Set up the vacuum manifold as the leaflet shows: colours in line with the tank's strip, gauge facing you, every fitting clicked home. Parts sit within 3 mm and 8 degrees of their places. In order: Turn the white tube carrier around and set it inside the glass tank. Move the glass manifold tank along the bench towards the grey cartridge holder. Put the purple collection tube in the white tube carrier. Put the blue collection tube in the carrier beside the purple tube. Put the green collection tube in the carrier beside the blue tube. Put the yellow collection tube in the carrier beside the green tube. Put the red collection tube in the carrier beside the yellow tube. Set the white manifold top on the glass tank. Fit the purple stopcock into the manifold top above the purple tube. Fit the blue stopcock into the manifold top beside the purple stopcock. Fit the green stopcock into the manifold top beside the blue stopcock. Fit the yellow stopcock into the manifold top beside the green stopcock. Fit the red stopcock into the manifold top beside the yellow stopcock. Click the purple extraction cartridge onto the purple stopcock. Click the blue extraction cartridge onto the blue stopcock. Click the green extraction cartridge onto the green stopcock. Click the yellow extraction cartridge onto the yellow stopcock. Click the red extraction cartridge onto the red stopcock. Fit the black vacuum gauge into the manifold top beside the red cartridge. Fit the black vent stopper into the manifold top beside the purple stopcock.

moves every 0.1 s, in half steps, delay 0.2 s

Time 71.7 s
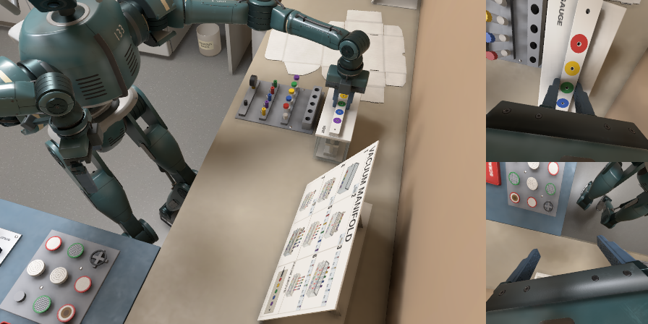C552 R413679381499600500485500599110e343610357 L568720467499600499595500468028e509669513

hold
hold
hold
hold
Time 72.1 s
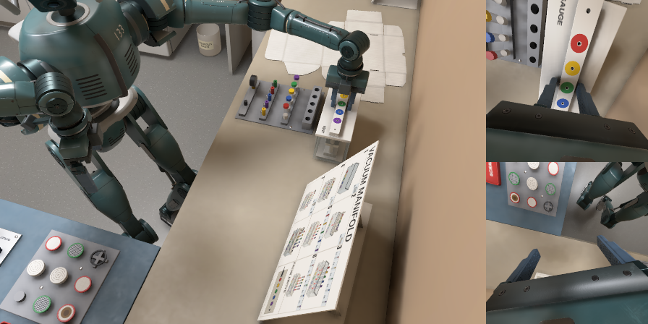C552 R413679381499600500485500599110e343610357 L568720467500600500595500468040e509670513

L500498500
L500494500
L500478500e501486503
L497464503e504478506
L476466514
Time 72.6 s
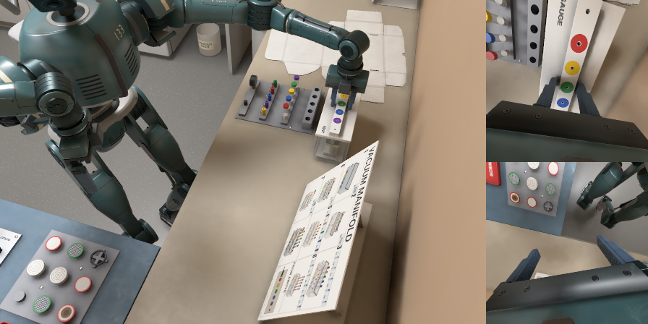C552 R413679381499600500485500599110e343610357 L568719467500600500595500468040e509669513

L451478526500500500485
L428500538
L414516545
L407528550501500503500
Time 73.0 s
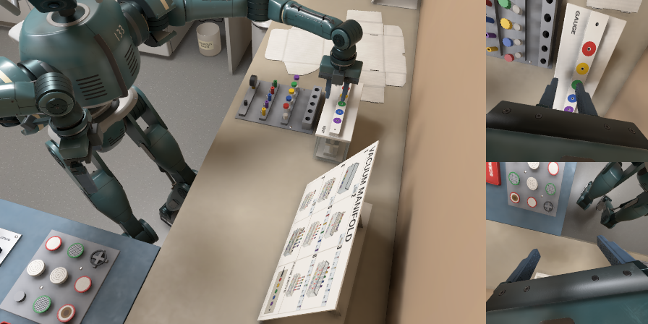C552 R413679381499600500485499599110e343610357 L561713471501600500595499468030e508667521

L407530550
L405532550
L405532550
L405532550498500504500
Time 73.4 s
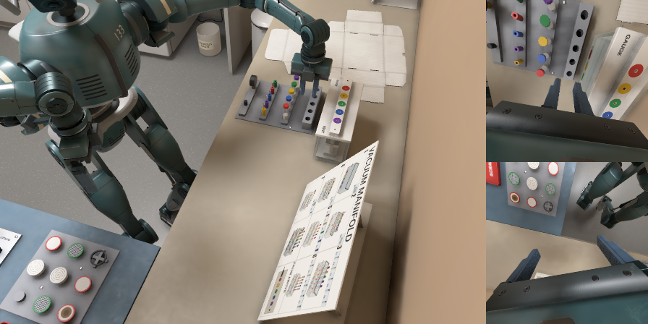C552 R413679381499600500485499599110e343610357 L542719481501600501595499468025e501668541

L410534549
L416542546499498502500
L423550540
L448550527
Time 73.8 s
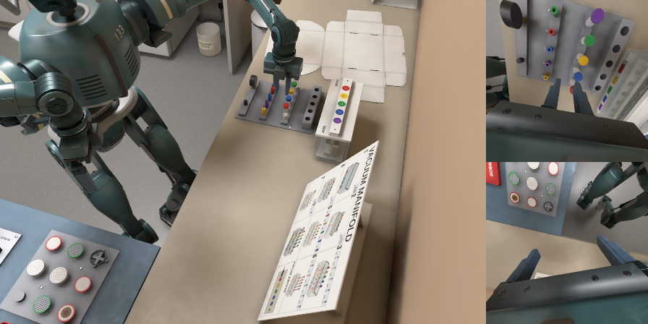C552 R413679381499600500485499599110e343610357 L523726491500600500595500468025e490663556

L474544515
L490526507
hold
L500500500
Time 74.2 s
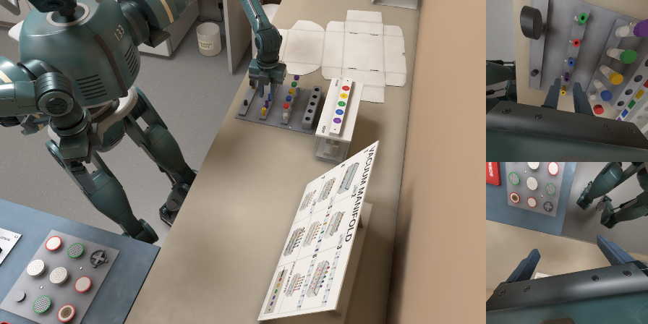C552 R413679381499600500485499599110e343610357 L513736496500600500595500469025e484660562

hold
L501502498
L501514498
L503528499
L502530501
